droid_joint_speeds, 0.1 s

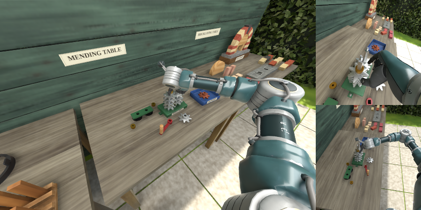R joints 94 61 -96 105 47 -91 129, 602 -335 174, 39 6 -92, 22 -98 3, 35, tips 16 12 125, 15 81 126, 7 43 70, -10 41 60, -22 40 55. Torso joints 625. Base. Head -23 42. Camera 131 -36 573, 68 -28 -68, -39 -92 0

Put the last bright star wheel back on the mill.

[-0.19, 0.63, -0.05, 0.45, -0.21, 0.63, -0.41, 0.62, 0.000, 0.000, 0.000, 0.000, 0.000, 0.000, 0.000, 0.000, 0.000, 0.000, 0.000, 0.000, 0.000, 0.000, 0.000, 0.000, 0.000, 0.000, 0.00, 0.00, 0.00]
